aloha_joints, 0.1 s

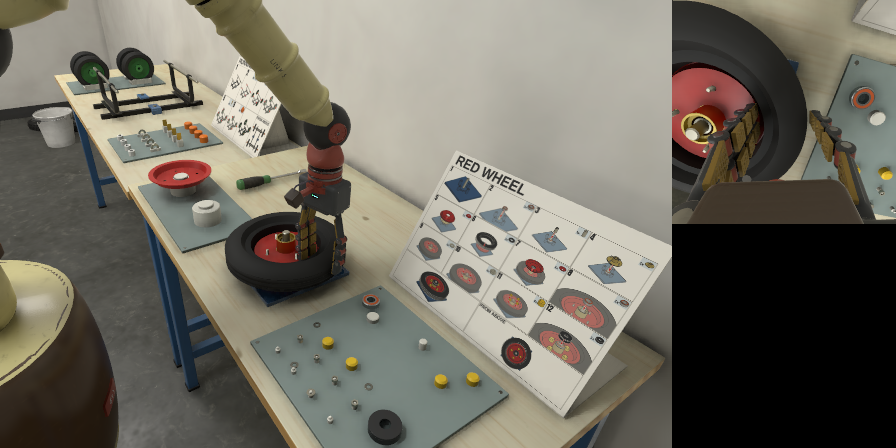R joints -18 32 14 97 1 39 -23, 594 187 64, -2 0 -100, 64 -77 -2, 66. Torso joints 262. Base. Camera 461 -579 612, 18 84 -52, 98 -19 3
[-0.315, 0.552, 0.237, 1.685, 0.015, 0.683, -0.396, 0.50, 0.262, 0.000, 0.000, 0.000]

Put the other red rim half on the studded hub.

[-0.314, 0.544, 0.233, 1.687, 0.015, 0.693, -0.396, 0.50, 0.262, 0.000, 0.000, 0.000]
